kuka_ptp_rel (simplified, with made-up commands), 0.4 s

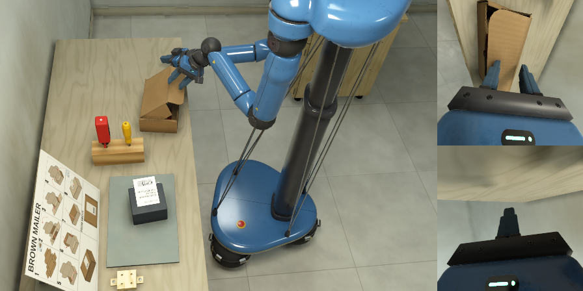R joints -11 -8 90 -53 -38 62, 546 -232 83, 81 -33 -49, 36 93 -4, 0. L joints -44 -1 115 -27 -91 -42, 445 3 183, 56 9 -82, 81 13 57, 42. Torso joints 835. Base. Camera 184 1304 1463, 3 -62 -78, -99 -14 7

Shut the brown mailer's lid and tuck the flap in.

R: PTP_REL {A1 2.01, A2 10.89, A3 -4.66, A4 16.75, A5 -6.52, A6 -47.62}
L: GRIP(41.9)
